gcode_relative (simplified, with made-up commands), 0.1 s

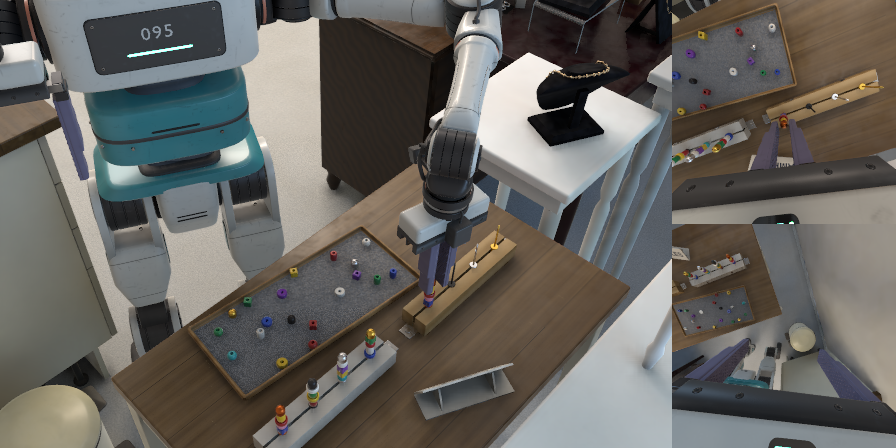R 426 -200 384, 0 0 -100, 0 -100 0, 128. L 511 330 97, 0 0 -100, -25 97 0, 19. Camera 1153 -36 966, -66 21 -72, 30 95 0

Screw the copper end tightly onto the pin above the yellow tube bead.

T2 G91 G1 X-1.0 Y1.2 Z0.2 A0.0 B-0.1 C8.4 S19.2
